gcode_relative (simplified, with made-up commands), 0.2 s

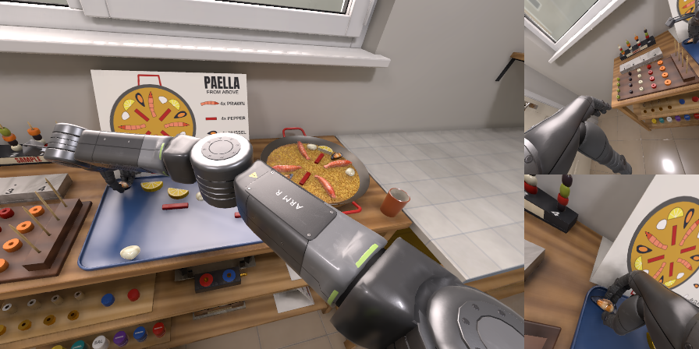R 711 -70 20, 0 -1 -100, 77 -63 0, 20, tips 15 28 124, 24 64 125, 6 63 125, -10 41 57, -22 41 52. L 444 400 240, 0 0 -100, -100 0 0, 96, tips 15 12 123, 21 -106 124, 4 -106 125, -13 -107 122, -28 -104 102. Base. Head -39 34. Camera 141 -53 481, 56 -52 -65, -62 -78 10

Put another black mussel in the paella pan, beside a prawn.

T1 G91 G1 X0.0 Y-0.6 Z18.6 A0.0 B0.0 C0.0 S5.4
